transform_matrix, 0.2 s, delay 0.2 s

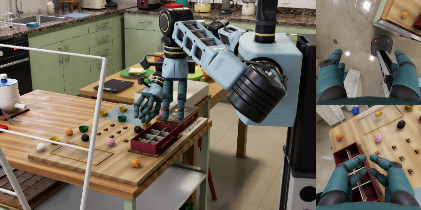R 453 -163 107, 35 56 -75, 71 -68 -17, 6, tips 18 -11 131, 19 11 131, -19 11 131, -19 -11 131. L 301 279 313, 0 0 -100, 0 -100 0, 112, tips 19 66 131, 19 -66 131, -19 -66 131, -19 66 131. Base. Camera 223 1393 708, 10 -94 -33, -99 -11 0
right matrix: 0.610 0.710 0.353 0.453 0.472 -0.683 0.557 -0.163 0.636 -0.173 -0.752 0.107; gripper: 0.006; thumb: 0.018 -0.011 0.131; index: 0.019 0.011 0.131; middle: -0.019 0.011 0.131; ring: -0.019 -0.011 0.131
left matrix: 1.000 0.000 -0.002 0.301 0.000 -1.000 -0.003 0.279 -0.002 0.003 -1.000 0.313; gripper: 0.112; thumb: 0.019 0.066 0.131; index: 0.019 -0.066 0.131; middle: -0.019 -0.066 0.131; ring: -0.019 0.066 0.131
base: 0.000 0.000 0.000

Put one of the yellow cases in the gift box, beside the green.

right matrix: 0.279 0.934 0.224 0.479 0.723 -0.358 0.591 -0.265 0.632 -0.003 -0.775 0.088
left matrix: 1.000 0.000 -0.001 0.302 0.000 -1.000 -0.001 0.279 -0.001 0.001 -1.000 0.313
